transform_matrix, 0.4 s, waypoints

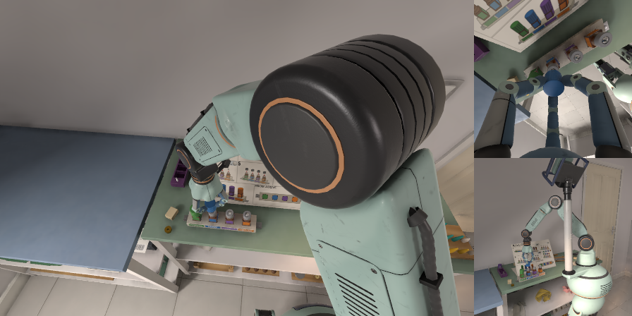R 332 336 956, -1 -1 -100, -88 -47 1, 30, tips 0 -22 146, 21 12 147, -20 12 146. Base. Camera 44 218 1562, 62 7 -78, 11 -99 0
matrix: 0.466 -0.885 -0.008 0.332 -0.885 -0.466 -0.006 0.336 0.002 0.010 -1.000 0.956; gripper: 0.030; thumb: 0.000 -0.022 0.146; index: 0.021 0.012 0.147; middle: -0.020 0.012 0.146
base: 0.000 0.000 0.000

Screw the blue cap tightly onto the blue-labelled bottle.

matrix: 0.465 -0.885 -0.017 0.333 -0.886 -0.465 -0.005 0.336 -0.003 0.017 -1.000 0.951; gripper: 0.015; thumb: 0.000 -0.017 0.144; index: 0.011 0.006 0.143; middle: -0.012 0.007 0.143
